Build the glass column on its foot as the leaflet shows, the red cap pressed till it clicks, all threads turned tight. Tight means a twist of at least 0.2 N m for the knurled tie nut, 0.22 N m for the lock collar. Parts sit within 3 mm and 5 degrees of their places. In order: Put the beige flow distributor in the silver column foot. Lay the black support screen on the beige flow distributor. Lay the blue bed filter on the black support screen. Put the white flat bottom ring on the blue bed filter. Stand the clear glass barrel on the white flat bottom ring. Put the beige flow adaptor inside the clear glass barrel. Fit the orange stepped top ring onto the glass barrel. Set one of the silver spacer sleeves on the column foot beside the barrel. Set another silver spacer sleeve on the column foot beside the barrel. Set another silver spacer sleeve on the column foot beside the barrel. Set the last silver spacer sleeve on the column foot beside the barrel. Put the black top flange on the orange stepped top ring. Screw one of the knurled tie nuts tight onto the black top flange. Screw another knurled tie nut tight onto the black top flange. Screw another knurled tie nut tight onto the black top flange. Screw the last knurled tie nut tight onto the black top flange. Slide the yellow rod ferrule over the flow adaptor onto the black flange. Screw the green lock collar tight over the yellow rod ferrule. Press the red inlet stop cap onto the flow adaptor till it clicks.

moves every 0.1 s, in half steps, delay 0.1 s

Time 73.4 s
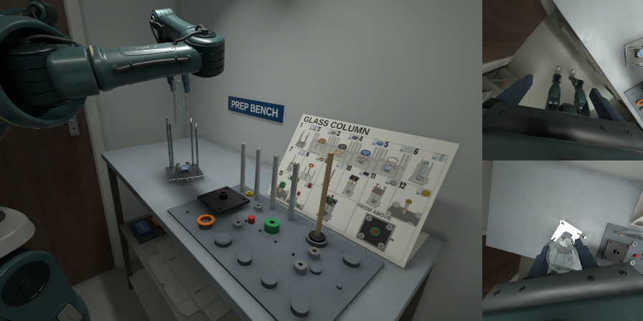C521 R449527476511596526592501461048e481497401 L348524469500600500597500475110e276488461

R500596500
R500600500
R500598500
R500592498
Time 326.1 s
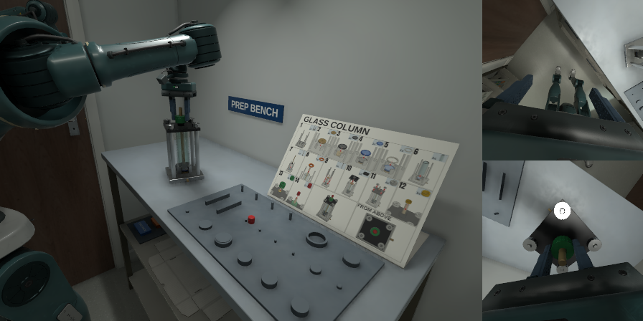C521 R448550474500600500404500528039e478493405 L348524469500600500597500475110e276488461

R500500504500614500500
R500500502500612500500
R500498502500614500500
R500498502500614500500
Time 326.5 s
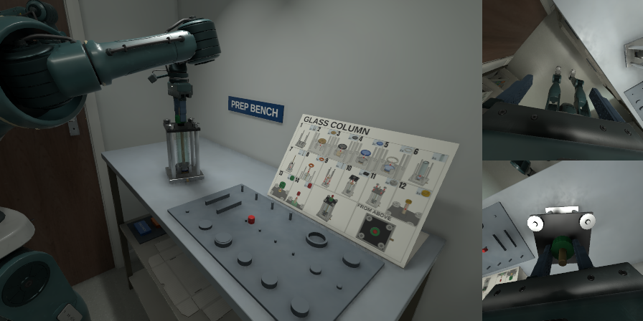C521 R447550475499600501455499589039e478491405 L348524469500600500597500475110e276488461

R500498502500614500500e496486500
R500498502500614500500
R500498502498614500500
R500498502498614500500
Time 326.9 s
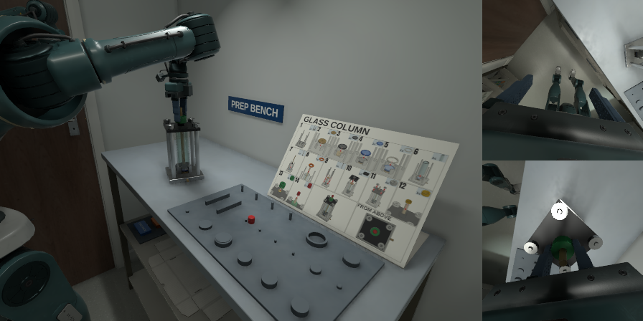C521 R448550475499600501535499594039e477489404 L348524469500600500597500475110e276488461

R500498500498586500500
R500498500498542500500
hold
hold
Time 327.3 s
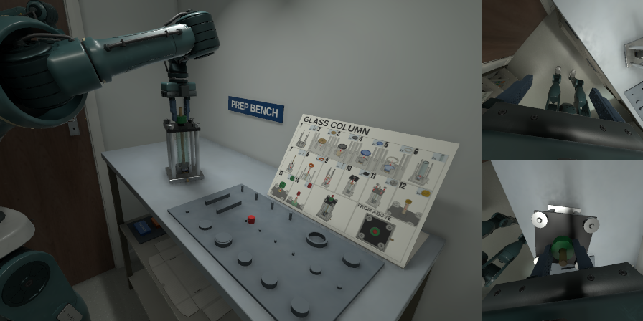C521 R448550475500600501576500565039e477488404 L348524469500600500597500475110e276488461

hold
hold
hold
R500496500
hold
hold
R500496500500500500510
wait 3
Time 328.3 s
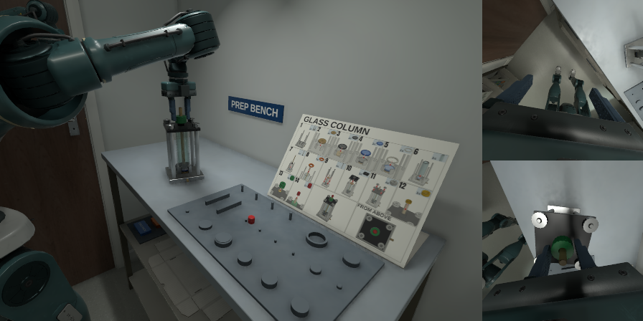C521 R448549475500600501576499565048e477487404 L348524469500600500597500475110e276488461

R500502500498488502500
R500502500500450500500
R500502500500410500500e500504500
R500500500500390500500
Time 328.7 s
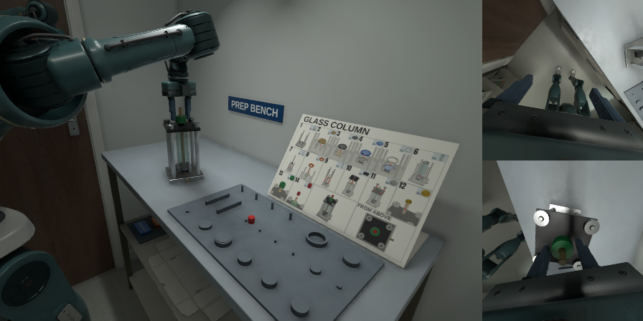C521 R448549475499600501565500576049e477488405 L348524469500600500597500475110e276488461

R500500500500386500500
R500500500500386500500
R500502498500386500500
R500500500502388502500e504506498
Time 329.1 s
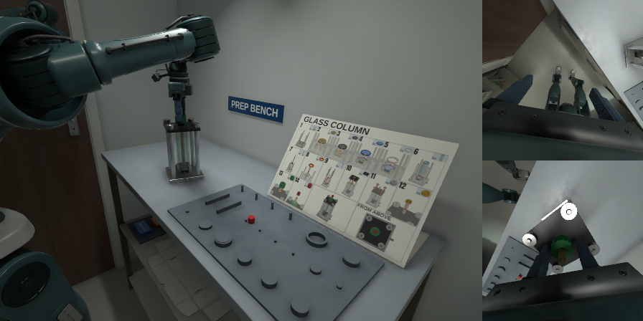C521 R448550475500600500490500599049e477490405 L348524469500600500597500475110e276488461

R500500500500388502500
R500500500500388500500
R500500500502386500500
R500500500502388500500
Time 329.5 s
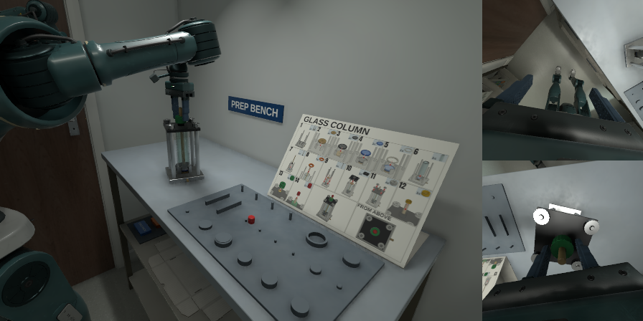C521 R448550475499600500420499560049e478492405 L348524469500600500597500475110e276488461

R500500500500386500500e500506502
R500500500500386500500
R500500500500386500500
R500500500500386500500
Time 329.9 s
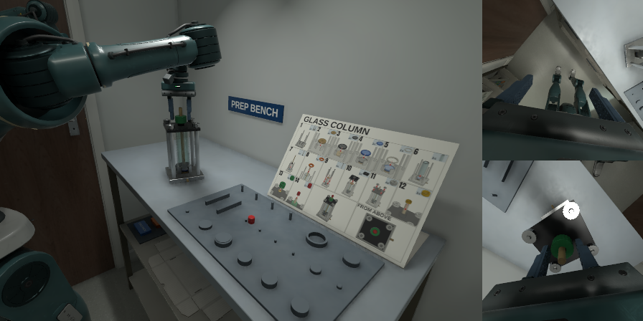C521 R448550475499600501401500483049e478493405 L348524469500600500597500475110e276488461

R500500500502388500500e502502498
R502500500502388502500
R500498500500388502500
R500500500500386500500
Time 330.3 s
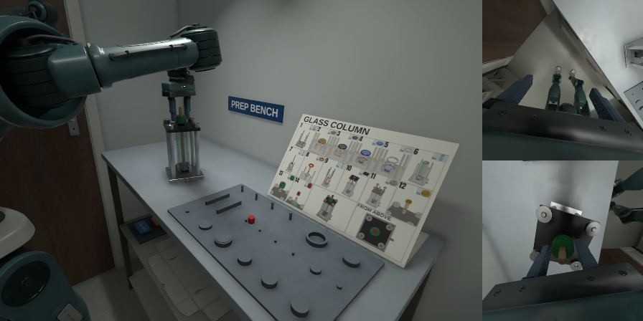C521 R448550475499600501445501416049e479495405 L348524469500600500597500475110e276488461

R500500500500386500500
R500500500500388500500e500502500
R500500500500386500500
R500500500500388500500
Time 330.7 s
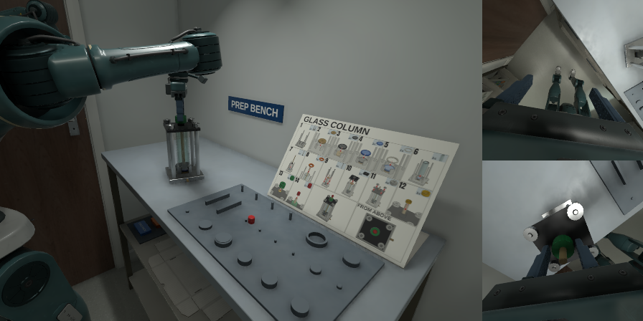C521 R448550475499600501525501403049e479496405 L348524469500600500597500475110e276488461

R500500500500386500500
R500500500502386500500
R500500500500388500500e500500500
R500500500500388500500
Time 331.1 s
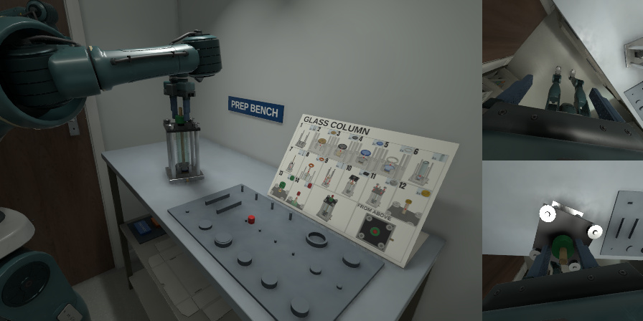C521 R448550475499600501588501452049e479498405 L348524469500600500597500475110e276488461

R500500502500398500500
R500500500500436500500
R500500500
hold
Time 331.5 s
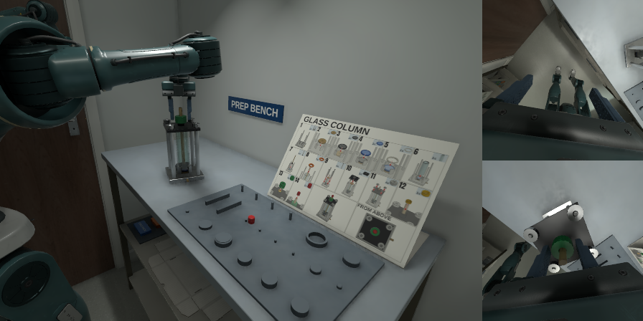C521 R448549475499600501598500518049e479498405 L348524469500600500597500475110e276488461

R500500500500500500460
R500500500500500500460
R500500500500500500460
R500500500500502500460
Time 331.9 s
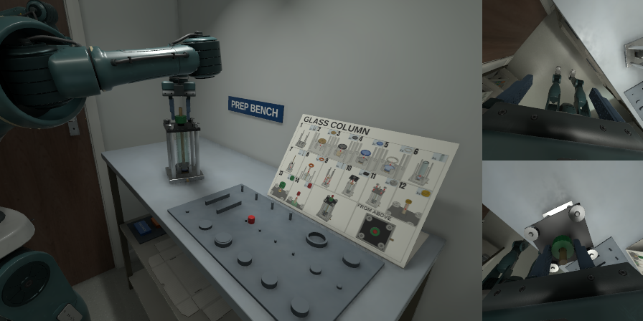C521 R448550475499600501598500519040e479498405 L348524469500600500597500475110e276488461

R500500500500512500500
R500500500500550500500
R500500500500590500500
R500500500500608500500e500488496
